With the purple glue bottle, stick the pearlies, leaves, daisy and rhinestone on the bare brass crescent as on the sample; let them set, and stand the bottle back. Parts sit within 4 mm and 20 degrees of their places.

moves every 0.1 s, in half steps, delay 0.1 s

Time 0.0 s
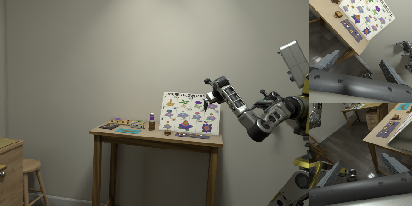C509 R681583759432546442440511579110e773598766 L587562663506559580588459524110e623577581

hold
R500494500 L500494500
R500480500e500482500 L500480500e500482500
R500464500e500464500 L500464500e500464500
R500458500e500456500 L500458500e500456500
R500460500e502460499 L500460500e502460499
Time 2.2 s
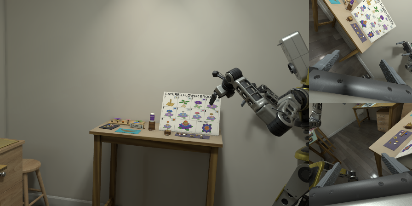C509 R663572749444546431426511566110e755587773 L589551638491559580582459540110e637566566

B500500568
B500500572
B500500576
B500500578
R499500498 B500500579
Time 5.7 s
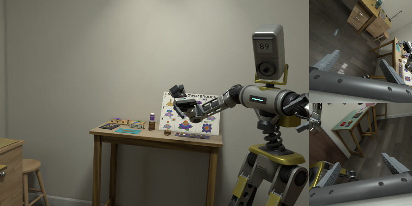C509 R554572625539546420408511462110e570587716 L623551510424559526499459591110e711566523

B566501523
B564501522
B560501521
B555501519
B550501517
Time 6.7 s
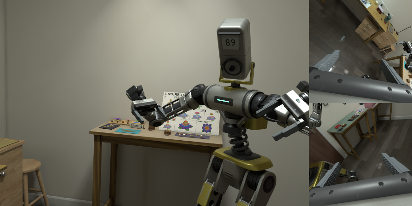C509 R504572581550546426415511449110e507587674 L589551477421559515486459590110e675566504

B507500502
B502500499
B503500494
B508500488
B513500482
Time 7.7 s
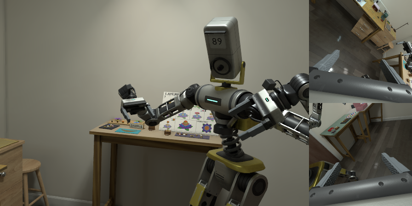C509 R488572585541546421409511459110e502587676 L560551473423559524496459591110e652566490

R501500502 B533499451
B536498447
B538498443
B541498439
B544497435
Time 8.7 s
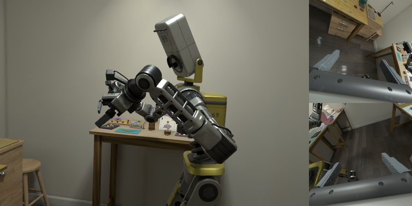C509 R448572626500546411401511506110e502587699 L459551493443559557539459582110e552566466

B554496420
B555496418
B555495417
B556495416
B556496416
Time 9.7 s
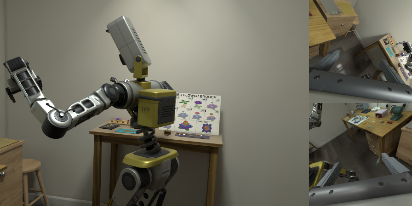C509 R430572696449546427422511561110e518587727 L363551581486559579579459545110e418566510

B551496423
B550496426
B548497428
B546497431
B544498435
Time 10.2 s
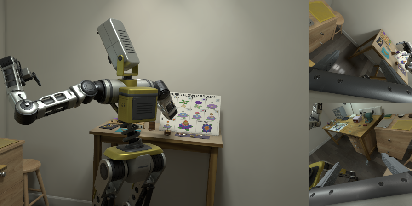C509 R439572734428546447445511583110e530587735 L338551646512559580589459518110e372566556

B541498439
B538498442
B536498446
B533498451
L499500498 B529499456
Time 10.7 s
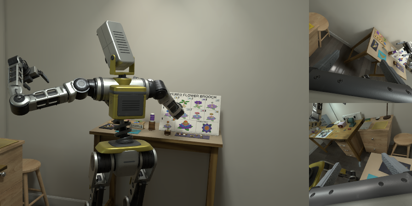C509 R452572758418546465466511593110e542587738 L334551695529559575591459497110e346566602

B526499461
B523499466
B519500471
B516500477
L500498496 B512500482
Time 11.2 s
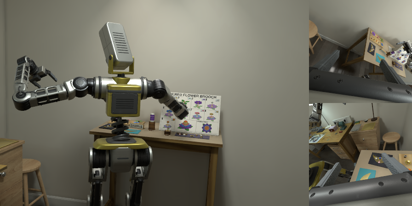C509 R463572771414546476478511597110e549587739 L337551724539559570590459485110e335566632

R497500499 B508500488
L501500497 B504500493
B501500495
B500500487
B500500471
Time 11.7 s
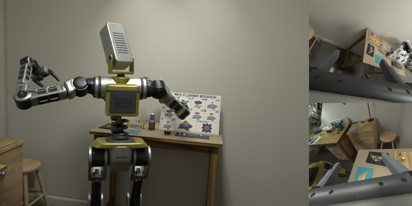C509 R466572774413546479482511598110e551587739 L339551731542559569589459482110e333566641

R503500501 L501500502 B500500455
L502500504 B500500444
B500500436
B500500432
B500500433
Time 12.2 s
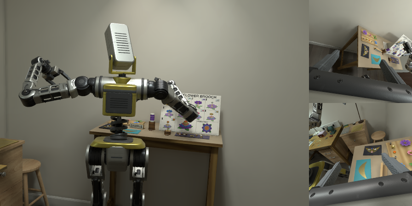C509 R487572770411546497502511599110e562587721 L354551754555559559584459464110e330566664

B500500437
R500500500 B500500446
B500500458
B500500472
R498500501 B500500488
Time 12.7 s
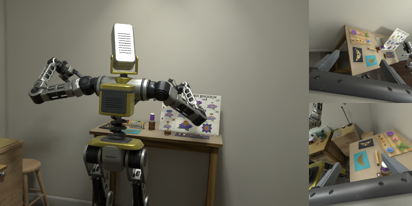C509 R507572761412546515523511597110e571587696 L374551773566559547575459448110e332566692

L496500497
hold
hold
hold
R507500501494504492500 L519512502504500496500
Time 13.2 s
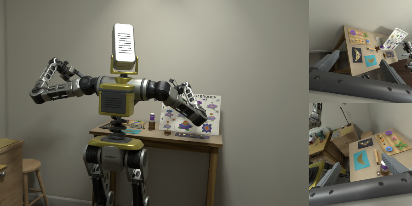C509 R508572761413546516523511597110e572587694 L375551774566559546574459447110e333566694

R513498500487510484500 L540528504511502490500
R524498499482518473500 L566546507517502485500
R533500499478524464500 L588560510522502482500
R540502495475528463500 L597562510523502484500
R545506491475530463500 L601560510522502487500e516532474
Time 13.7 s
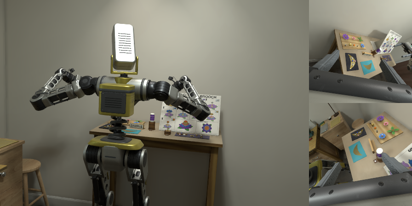C509 R514572761428567520541518589110e576579696 L391562776573544552568458440110e336575688

R552510487478534464500 L603558509518502491500e506512490
R559514484480536465500 L605554508513502495500e496494511
R567522477481538467500 L607550509512502501500e484466539
R570526474485540470500 L605544508508502507500e473438567
R565526474487536475500 L582532503504502509500
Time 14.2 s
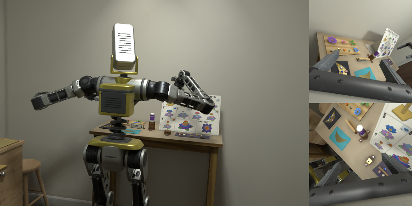C509 R528575757458588523571516568110e581568693 L417576778576533556565463434110e336576689

R557524476492530479500 L562520503502502508500
R553522476493526481500 L553516503500502509460e495424579
R542518481495520487500 L541512502499502507460e499436565
R529514487498514492500 L525508501500502504460e504468538
R521510489499512494500 L514506502499500503482e505490524
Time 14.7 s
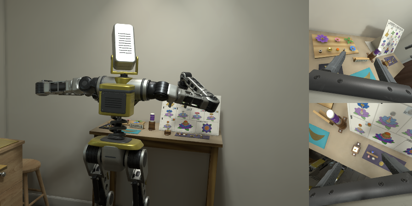C509 R544582750484596524590505543110e585563683 L436582779574538555566470431070e333558709

R520510490499510494500 L510506502498498505500e503512514
R521510489497510495500 L512506501e510538511
R521510489497510495500 L518504500499502503500e513548512
R521510489499510494500 L518504500499502503500e513546512
R522510491499510494500 L516506501500500504500e515542512
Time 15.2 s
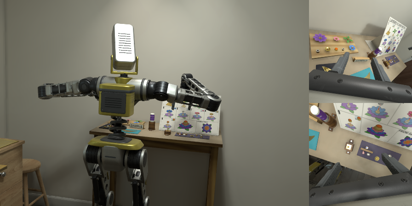C509 R550585747492597523594500533110e587561677 L439583779573540555567472432060e336563714

R529514487498514492500 L521508501498500505500e523550520
R557528471499528485500 L548512503496502513500e556586553
R580540460502538481500 L579516505493504521500e591596593
R583540460504538480500 L600516503490504530500e625576620
R568534466503532483500 L609518503486504534500e649546627
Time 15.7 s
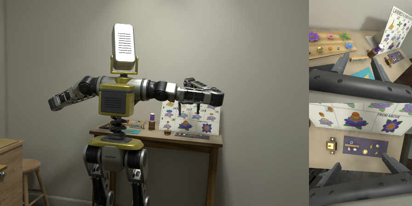C509 R563591741507597523599490513110e588553663 L451586779569549552569476431060e349582726

R548522476504522489500 L614514503485506537500
R530514485502514495500 L613512502482506540500
R514508493501506497500 L611508498481508543500
L606506498480508541500
L591504499482506536500
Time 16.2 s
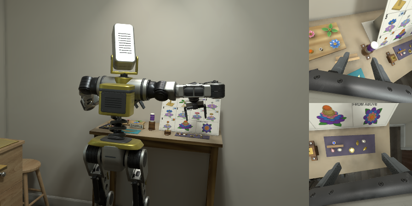C509 R575597735521595523598480494110e587541654 L484591780545581537570493429060e393584756

L573504499485506528500
L551502499489504519500
L529500499494502510500
L513500500497502504500
hold
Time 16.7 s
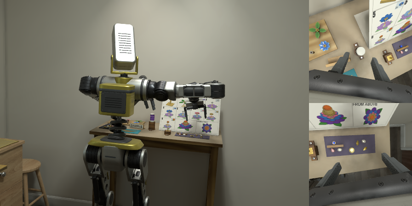C509 R575597735521595523598480494110e587541654 L499591780529592527568500427060e419573761

hold
hold
L502514504500500500496
L505530506
L509544509
L512550510
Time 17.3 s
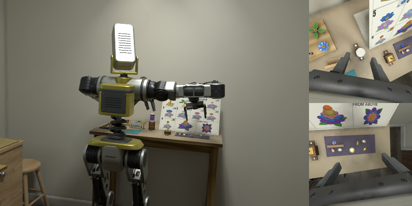C509 R575597735521595523598480494110e587541654 L500593780528592526568500427056e419574760

L513552512
L513548513
L513542512
L509532509
L505524506
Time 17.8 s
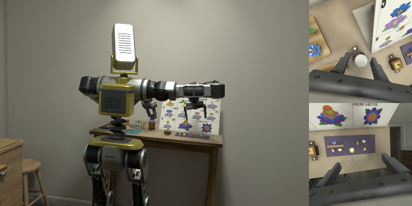C509 R575597735521595523598480494110e587541654 L504608784528592526568500427056e420578758

L504518504
L504508503
L501502502
hold
L500500500500500500472
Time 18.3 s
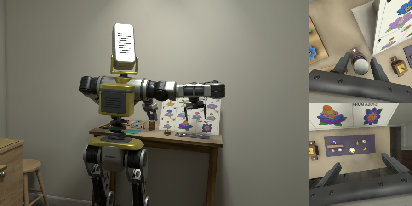C509 R575597735521595523598480494110e587541654 L505612785528592526568500427056e421580757

hold
hold
hold
R494504505500500500460 L500490500
R482512513498500501460 L500474500
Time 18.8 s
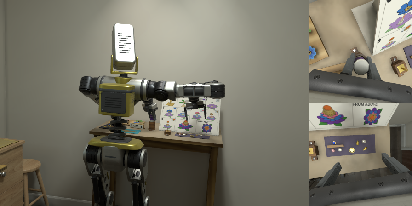C509 R575597735521595523598480494110e587541654 L505612785528592526568500427030e421580757

R467524523493496504460 L500452500
R454536532485492510460 L500434500e513476507
R448544535479490515460 L489428492500498500500e506478508
R450552530476486519486 L472430476500496500500e488478513
R459558521479486517500 L450448463500494500500e461480515
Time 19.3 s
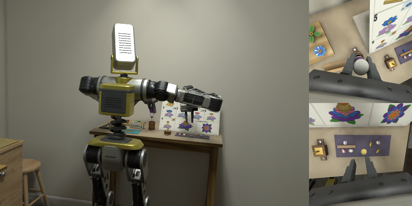C509 R564606743511599512599489502022e587561669 L503596783528592527569500427030e422575759

R474558511483490515500 L431480447500494500500e435480517
R487552505488494511500 L422508438498492501500e420488514
R494542501494496505500 L418520436498492501500e419488507
R498526501 L426528441498494501500e428500498
L439544450498494501500
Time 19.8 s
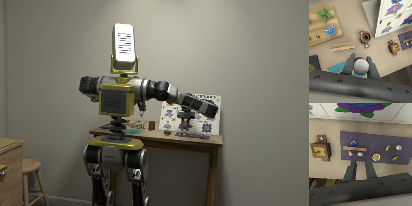C509 R558620745500600500599500511023e584572678 L484594768527592529573500432030e405570763

L458556465498494501500
L477558480
L488550490498498501500
L496540496
L499524498
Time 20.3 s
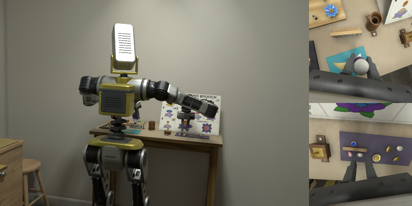C509 R558620745500600500599500511023e584572678 L475607762525592529576500435030e394577759

L500510500
L500502500
hold
hold
L504510503
L505520506
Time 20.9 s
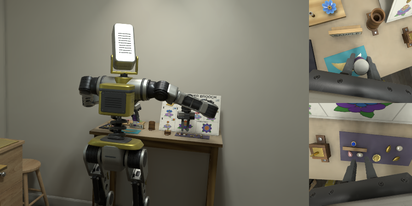C509 R558620745500600500599500511023e584572678 L475610762525592529576500435030e393579759

L502520504
L500514500
L500506500
L500500500
L495492498
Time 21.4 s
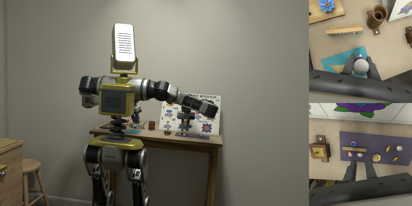C509 R558620745500600500599500511023e584572678 L476614762525592529576500435030e393580758

L486486494
L479492490
L477500489
L482506491
L490510494
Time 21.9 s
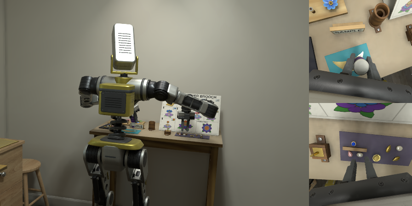C509 R558620745500600500599500511023e584572678 L472612760525592529576500435030e389580757

L496508497
L497502499
L491494496
L483488488
L473492482
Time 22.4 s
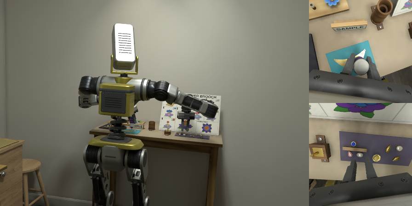C509 R558620745500600500599500511023e584572678 L470614760525592529576500435030e387580756

L469500478
L474506484
L487510491
L496508496
L498502501
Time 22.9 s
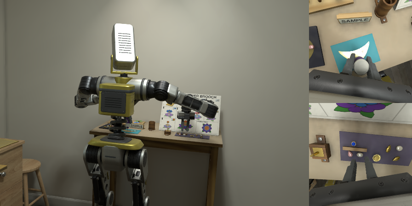C509 R558620745500600500599500511023e584572678 L463613755525592529576500435030e381581754

L502492508
L504488516
L505492524
L505500529
L505506522
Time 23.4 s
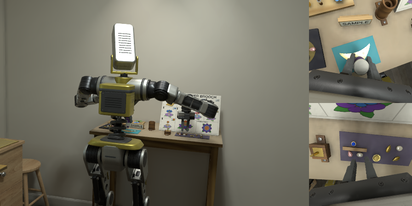C509 R558620745500600500599500511023e584572678 L464612758525592529576500435030e381579755

L502510513
hold
R500504500 L498500501
R500516500500498500500 L492494502
R500530500 L485488501
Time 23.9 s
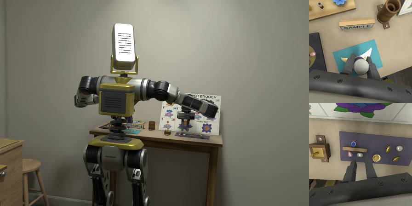C509 R558620745500600500599500511023e584572678 L465614761525592529576500435030e381579755

R500530500 L476490501
R500524500 L472498503
R500516500 L479508502
R500510500 L489512501
L496508500
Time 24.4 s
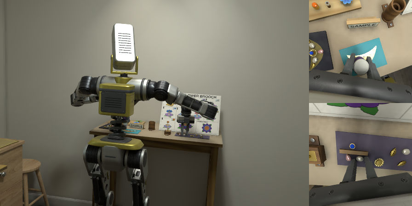C509 R558627745500600500599500511023e583574677 L459613762525592529576500435030e375578753

R500502500500500500488
L496494504
L489488510
L484490517
R500500500500500500492 L483498520
